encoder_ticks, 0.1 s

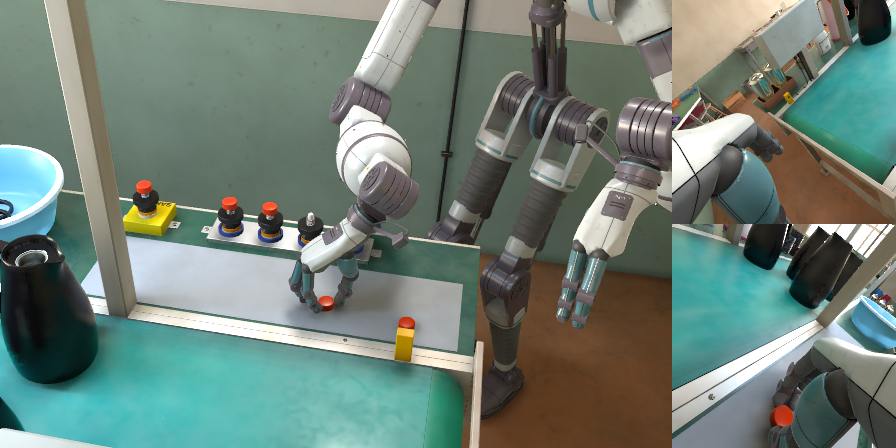R joints 51 4 -56 88 -8 -98 80, 679 111 21, 0 1 -100, 87 -49 -1, 27, tips 21 32 153, 34 76 155, 9 82 154. L joints 14 39 27 128 34 -96 21, 516 522 250, 0 0 -100, -94 -34 0, 119, tips 21 14 152, 30 -130 154, 6 -130 154. Torso joints 513. Base. Camera 1369 933 992, -53 -61 -59, -77 64 3
2625,2090,1412,3046,1958,932,2959,27,21,32,153,34,76,155,9,82,154,2203,2492,2353,3503,2440,954,2289,119,21,14,152,30,-130,154,6,-130,154,513,0,0,2048

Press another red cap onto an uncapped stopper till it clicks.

2627,2097,1416,3069,1965,913,2952,23,21,36,152,34,75,154,9,81,154,2203,2492,2353,3504,2440,953,2290,119,21,13,152,30,-130,154,6,-130,154,513,0,0,2048
